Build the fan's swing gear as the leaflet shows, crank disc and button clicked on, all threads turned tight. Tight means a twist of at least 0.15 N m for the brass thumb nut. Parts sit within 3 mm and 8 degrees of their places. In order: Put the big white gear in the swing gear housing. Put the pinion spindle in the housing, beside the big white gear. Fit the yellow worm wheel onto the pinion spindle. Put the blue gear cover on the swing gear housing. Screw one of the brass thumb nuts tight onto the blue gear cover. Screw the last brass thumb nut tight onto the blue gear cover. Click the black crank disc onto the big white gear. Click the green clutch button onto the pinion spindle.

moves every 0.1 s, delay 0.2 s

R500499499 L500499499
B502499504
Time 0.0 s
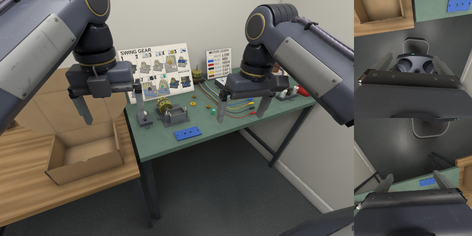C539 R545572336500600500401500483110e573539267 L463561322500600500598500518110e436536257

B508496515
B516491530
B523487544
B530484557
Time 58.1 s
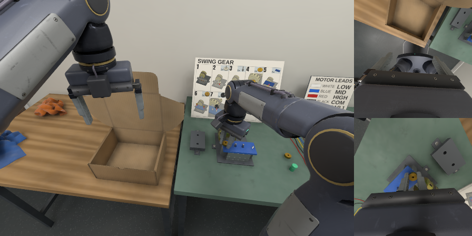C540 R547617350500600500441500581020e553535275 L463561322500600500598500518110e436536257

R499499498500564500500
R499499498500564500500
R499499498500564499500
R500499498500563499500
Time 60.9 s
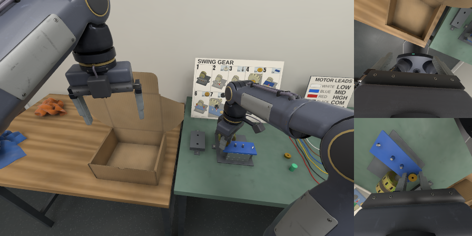C539 R547618350500600500435500424031e560537276 L463561322500600500598500518110e436536257

R500499499500436500500
R499499499500439500500
R499500499500454500500
R500500498500476500500
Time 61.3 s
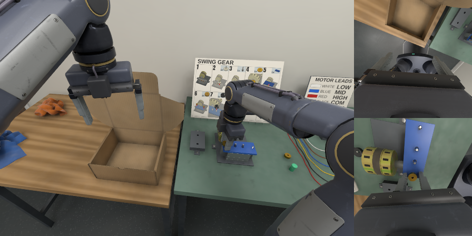C539 R547617350500600500531500405023e563537276 L463561322500600500598500518110e436536257

hold
hold
hold
hold
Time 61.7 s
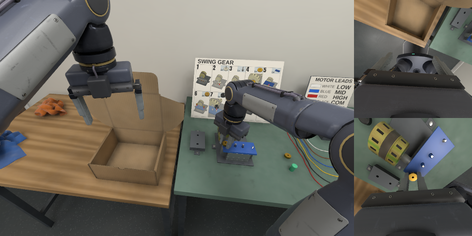C539 R547617350500600500560500420020e564537276 L463561322500600500598500518110e436536257

R500500498500525500500e494499500
R500500498500551500500
R500500498500563500500
R500500498500565500500
R500500498500565500500
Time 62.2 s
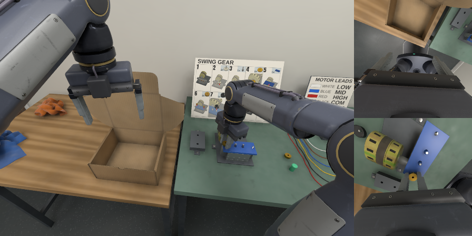C539 R547617350501600500531500405020e562537276 L463561322500600500598500518110e436536257

R500500498500564500500
R500500498501563500500e491498499
R500500498501564500500
R500500498500565500500
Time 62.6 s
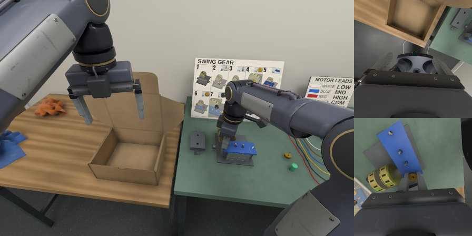C539 R547617350500600500444500417020e561537276 L463561322500600500598500518110e436536257

R500500498500566500500
R500500498500565500500
R500500498500564500500
R500500498500564500500e485499499
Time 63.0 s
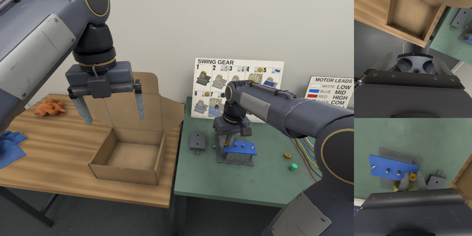C539 R547617350500600500400500492020e557536275 L463561322500600500598500518110e436536257

R500500498500563500500
R500500498500565500500
R500500498500564500500
R500500498500564500500e475499500
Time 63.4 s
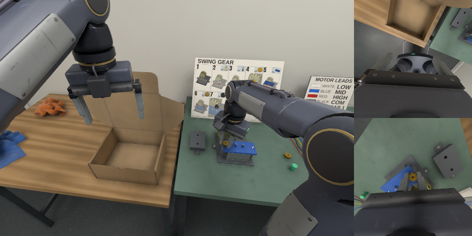C539 R547617350500600500440500580020e551535275 L463561322500600500598500518110e436536257

R500500498500564499500
R500500498500564499500
R500500498500564499500
R500500498500565499500
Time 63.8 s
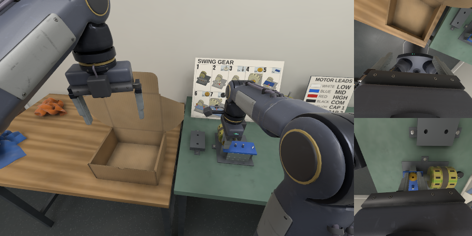C539 R547617350500600500525500597020e540535275 L463561322500600500598500518110e436536257

R500500498500563499500
R500500498501565499500
R500500498501556499511e458514508
R500500498500514499500
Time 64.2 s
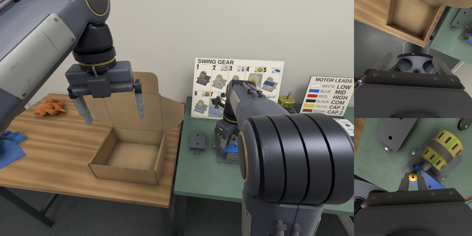C539 R547617350500600500587500550020e529537277 L463561322500600500598500518110e436536257

R500500498500468499500
R500500498500442500500
R500499499500437500500
R500499500500437500500
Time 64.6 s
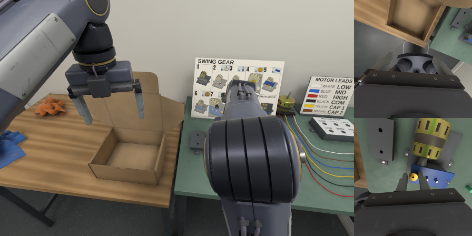C539 R547618349500600500592500539031e527537277 L463561322500600500598500518110e436536257

R500499500500438500500
R500499499500437500500
R500499499500437500500
R500499499500438500500
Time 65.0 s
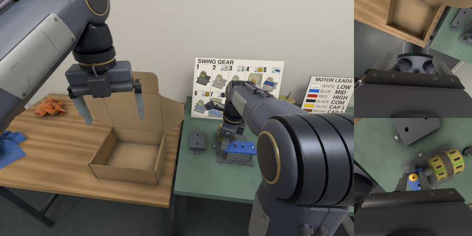C539 R547618350500600500538500593031e539535275 L463561322500600500598500518110e436536257

R500499499500437500500
R500499499499437500500
R500499499499438500500e511501502
R500499499500437500500
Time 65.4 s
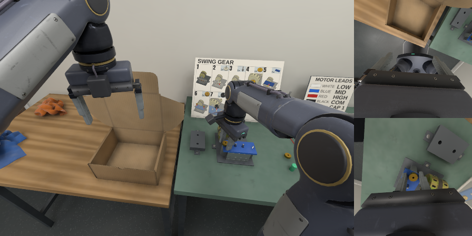C539 R547617350500600500450500587031e551535275 L463561322500600500598500518110e436536257

R500500499500438500500
R500500499500439500500
R500499499500437500500
R500499499500437500500
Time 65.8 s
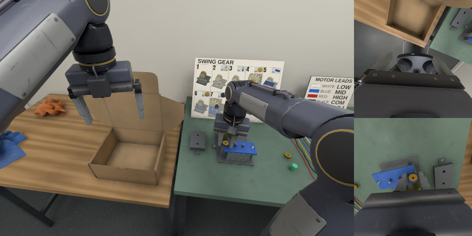C539 R547617350500600500401500516031e556536275 L463561322500600500598500518110e436536257

R499499499499437500500
R499499499499438500500
R500499499500438500500e503500501
R500500499500437500500
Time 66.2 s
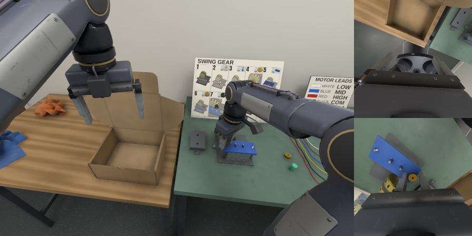C539 R547617350500600500427500432031e560537276 L463561322500600500598500518110e436536257

R500500499500436500469
R500500499500437500500
R500499499500445500500
R500499499500487500500
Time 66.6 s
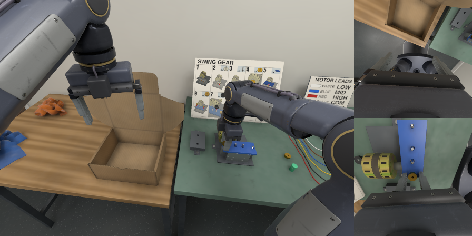C539 R547618350500600500507500400031e562537276 L463561322500600500598500518110e436536257

R500499499500533500500
R500499498500557500500
R500499498501563500500e492499499
R500499498501565500500
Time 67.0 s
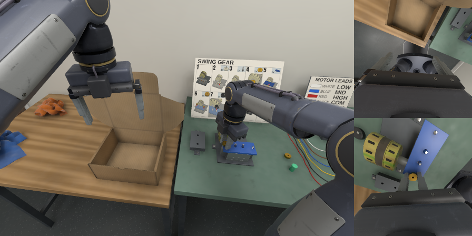C539 R547618350500600500529500404022e563537276 L463561322500600500598500518110e436536257

R500499498500564500500
R500499498500564500500
R500499498500564500500
R500499498500564500500
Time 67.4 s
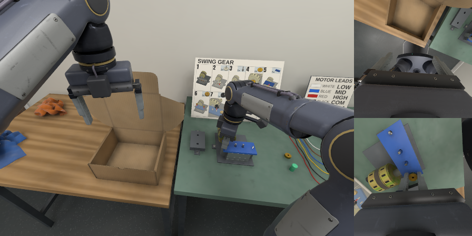C539 R547618350500600500444500417022e560537276 L463561322500600500598500518110e436536257

R500499498500565500500e489498499
R500499498500566500500
R500499498500565499500
R500499498500564499500
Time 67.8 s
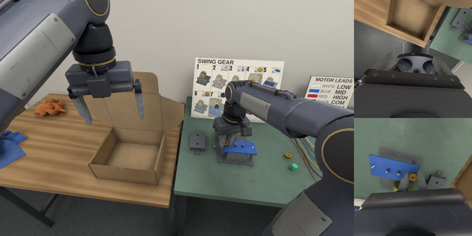C539 R547618350500600500400500503022e556536275 L463561322500600500598500518110e436536257

R500499498500565499500
R500499498500563500500e481498499
R500499498501563499500
R500499498500564499500
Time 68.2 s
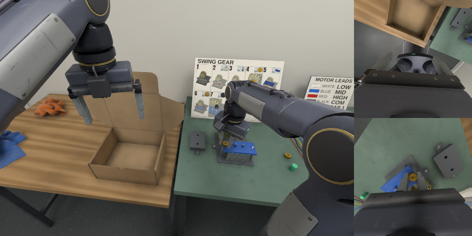C539 R547618350500600500432500573022e553535275 L463561322500600500598500518110e436536257

R500499498500564500500
R500499498500564500500
R500499498500564500500e463504502
R500499498500565499500
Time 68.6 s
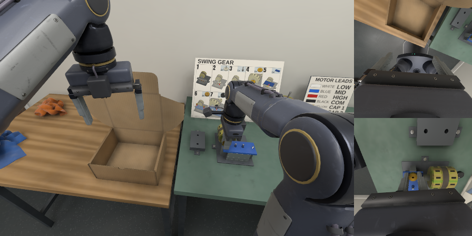C539 R547618350500600500515500599022e543535275 L463561322500600500598500518110e436536257

R500499498500564499500
R500499498500564499500
R500499498500559499500e457515510
R500499499500487500500e508498499
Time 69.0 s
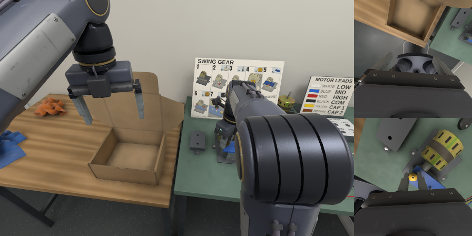C539 R547618350500600500587500550022e528537277 L463561322500600500598500518110e436536257

hold
hold
hold
hold
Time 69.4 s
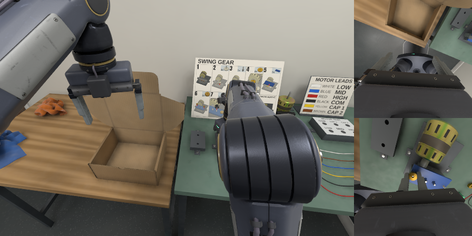C539 R547618350501600499592500540020e526538277 L463561322500600500598500518110e436536257

R499499500501512501500
R499499500501523501500
R500499500500519500500
hold
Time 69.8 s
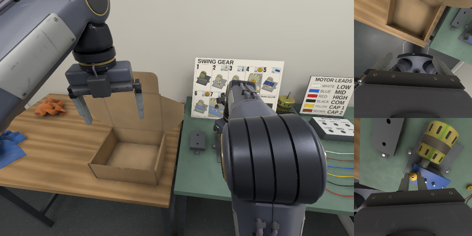C539 R547618350500600500594500535020e525538277 L463561322500600500598500518110e436536257

hold
R500499500501510500500
R500499500501517500500
R500499500500514500500
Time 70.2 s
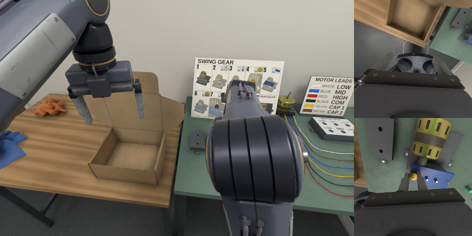C539 R547618350500600499598500520020e522539278 L463561322500600500598500518110e436536257

hold
hold
R500499500501501500511
hold
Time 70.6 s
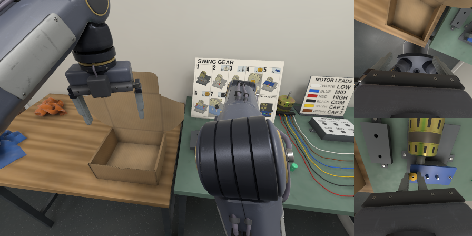C539 R547618350500600499600500504020e519540279 L463561322500600500598500518110e436536257

hold
hold
hold
hold
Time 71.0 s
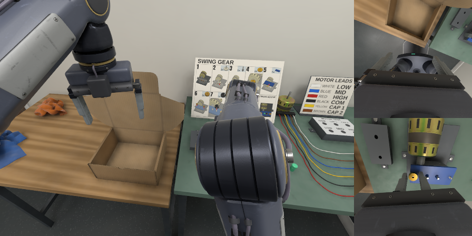C539 R547617350500600500600500503031e519540279 L463561322500600500598500518110e436536257

hold
R500493499
R501486499500498500500
R505484499500490500500
R509487499500480500500
R514491498500468500500
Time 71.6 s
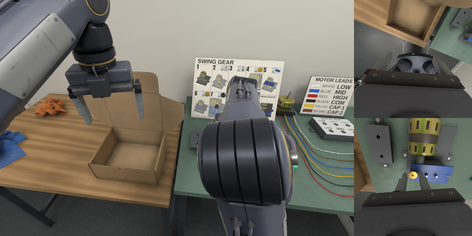C539 R548613350500600500600500508031e521539278 L463561322500600500598500518110e436536257

R517493498500461500506
R519495499500456500500
R519497499500456500500
R520498498500455500500
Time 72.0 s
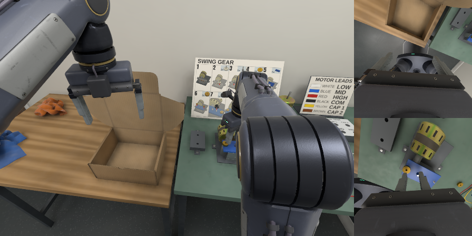C539 R553611349500600500587500550031e530537276 L463561322500600500598500518110e436536257

R520498498500455500500
R519498498500456500500
R519499498500455500500
R519500498500455500500
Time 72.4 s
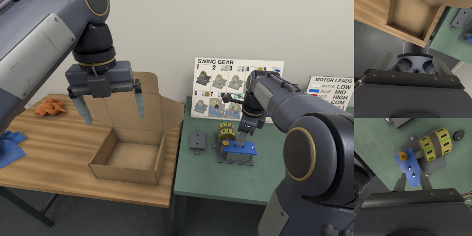C539 R561610349500600500539500592037e545535274 L463561322500600500598500518110e436536257

R519500499500456500500
R519500499500455500500
R519500498500455500500
R519501498500455500500
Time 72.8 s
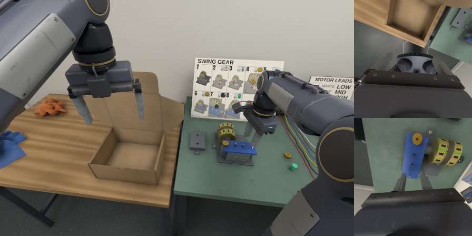C539 R569610349500600500477500597037e556535273 L463561322500600500598500518110e436536257

R519501498500456500500
R519501498500456500500
R519501498500455500500
R518502498500455500500
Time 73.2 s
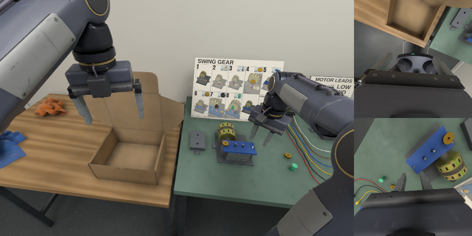C539 R577611349500600500423500564037e562536273 L463561322500600500598500518110e436536257

R519502498500454500500
R519502498500455500500
R519503499500455500500
R518503499500456500500
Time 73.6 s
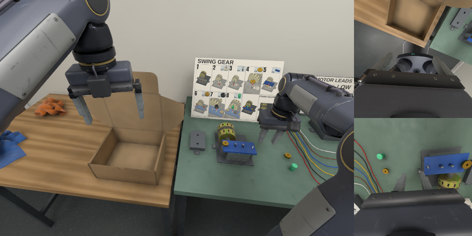C539 R585612348500600499400500505037e565537274 L463561322500600500598500518110e436536257

R518503498500455500500
R519504498501455500500e501501506
R519504498501456500500
R519505499500455500500
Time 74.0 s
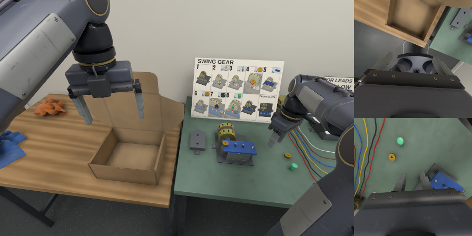C539 R593613348500600499417499445037e566538276 L463561322500600500598500518110e436536257

R519505498500455500500
R518506498500456500500
R518507498500456500500
R518509498500456500500
